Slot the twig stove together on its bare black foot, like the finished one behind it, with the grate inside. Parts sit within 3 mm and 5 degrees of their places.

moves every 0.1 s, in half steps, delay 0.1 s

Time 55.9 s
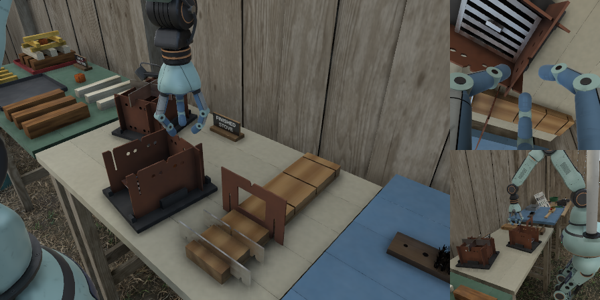C533 R477595423499600499575502566040t500472647i524514647m476514646e446472371

R572488424500492500500
R577494418501492498500
R575498417501492498500
R575502417501492498500
R574504419499494497500
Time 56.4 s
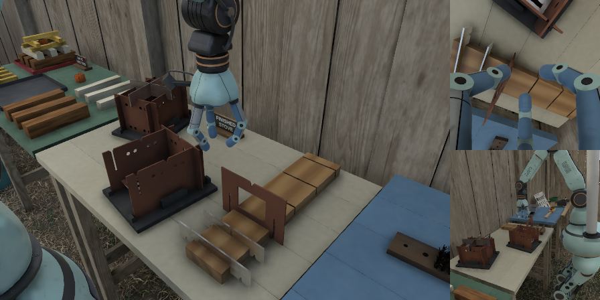C533 R497594401499600500570500571041t500472647i524514647m476514646e452470361

R568508427499496497500
R557512438
R541518455
R524520474
R512514488
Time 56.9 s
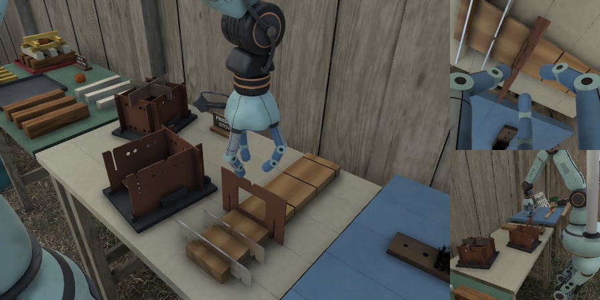C533 R510598386500600500569500573041t500472647i524514647m476514646e460472357

hold
hold
hold
R498516499t500505500i496497500m504498500
R498534499
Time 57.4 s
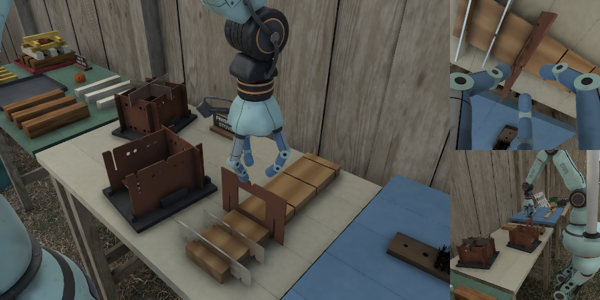C533 R511600385500600500569500572039t500473647i524514647m476514646e461472357

R498540499t500505500i496497500m504498500
R498536499t500505500i496497500m504498500
R496530498t500505500i496498500m504498500
R497524497t500505500i495498500m504497500
R497514497t500505500i495498500m504497500
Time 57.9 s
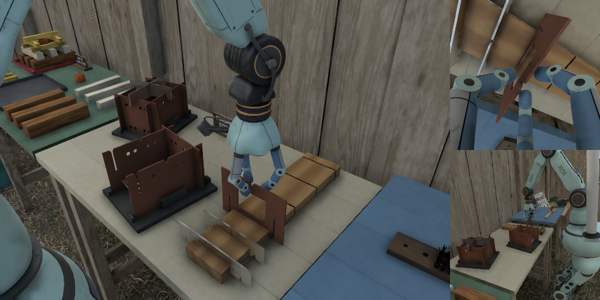C533 R510609385500600500569500572024t500481647i518510647m482511646e466477360

Rt500505500i495497500m504497500
Rt500505500i496497500m504498500
Rt500505500i495497500m504498500
Rt500505500i495497500m504498500
Rt500505500i495497500m504497500
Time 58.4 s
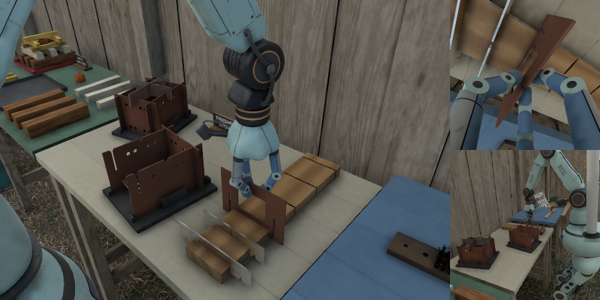C533 R510609385500600500569500572010t500489647i511506647m488507647e466477361

Rt500505500i495497500m504497500
Rt500500499i500499499m505497500
Rm505497500
Rm506496499
Rt500505498i495497498m504497497
